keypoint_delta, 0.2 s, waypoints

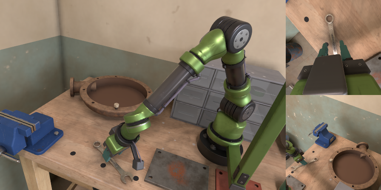R -37 497 452, -28 91 30, 73 0 69, 41. Camera 542, 7 50 87, 99 -13 0

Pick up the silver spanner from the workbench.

R496516504500499499500500499
